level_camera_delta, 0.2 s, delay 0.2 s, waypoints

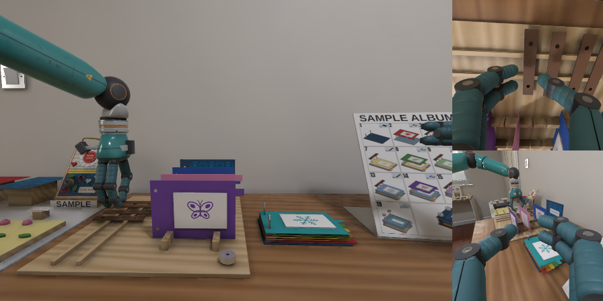R 325 0 338, -92 0 39, 39 0 92, 26, tips 0 -22 146, 12 21 146, -12 21 146. L -247 148 495, 1 100 1, 3 -1 100, 25, tips 0 22 146, 12 -20 147, -12 -20 147. Base. Head 36 4. Camera 213, 0 8 100, 100 0 0

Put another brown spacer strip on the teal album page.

R500500500500500500499t500500500i500501500m500500500 L500517501500500500501t500500500i500500500m500500500 B500500500
